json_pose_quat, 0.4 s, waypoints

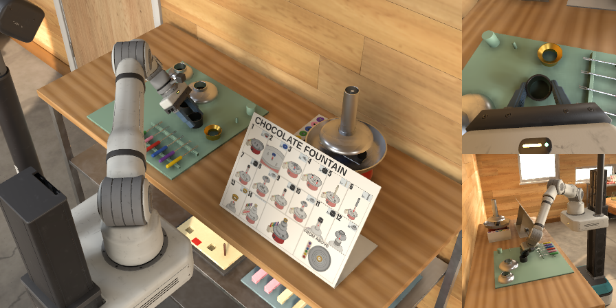R 576 350 31, 24 -62 -74, -94 -35 -1, 50. Base. Camera -453 -906 1384, 50 53 -68, 71 -71 -3
{"arm": {"position": [0.576, 0.350, 0.031], "rotation": [0.200, 0.767, -0.533, 0.296], "gripper": 0.050}, "base": [0.000, 0.000, 0.000]}

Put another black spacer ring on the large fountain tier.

{"arm": {"position": [0.581, 0.335, 0.071], "gripper": 0.040}}
